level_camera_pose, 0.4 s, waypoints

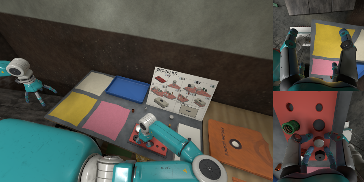R 73 748 301, 1 100 0, -92 1 -40, 45, tips 0 -28 123, 28 0 123, 0 31 123, -28 0 123. L -552 580 490, 0 100 0, -54 0 84, 126, tips 0 73 123, 73 0 123, 0 -73 123, -73 0 123. Base. Camera 782, 2 72 69, 100 -3 0
R518687325501600500408501460045t500500500i500500500m500500500r500500500 L362645372500600500446500584126t500500500i500500500m500500500r500500500 B500500500

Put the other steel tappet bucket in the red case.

R519678326501600500408501460044t500499500i501500500m500498500r499500500 L362645373
